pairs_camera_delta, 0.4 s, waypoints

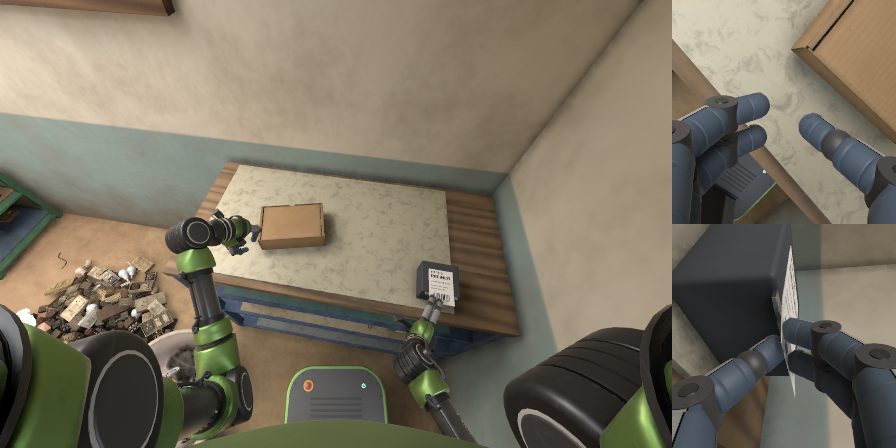R 300 240 794, 55 -61 58, 8 -65 -76, 0, tips 0 -7 146, 12 7 147, -12 8 147. L -272 58 802, 0 33 95, 76 -61 21, 19, tips 0 18 145, 12 -18 146, -12 -18 147. Base. Head 0 56. Camera 1740, 0 -56 -83

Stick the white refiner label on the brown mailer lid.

R: position x=-1 y=-3 z=-7 rotation rx=-1.0 ry=-0.4 rz=+0.3 thumb thumb_x=+0 thumb_y=+13 thumb_z=-7 index index_x=+0 index_y=-12 index_z=-5 middle middle_x=+0 middle_y=-9 middle_z=-4 | L: position x=+0 y=+0 z=+0 rotation rx=-0.1 ry=+0.0 rz=+0.0 grip=+1 thumb thumb_x=+0 thumb_y=-1 thumb_z=+0 index index_x=+0 index_y=+0 index_z=+0 middle middle_x=+0 middle_y=+0 middle_z=-1 | base forward=+0 left=+0 turn_left=+0.0 | head pan=+0.1 tilt=+0.0
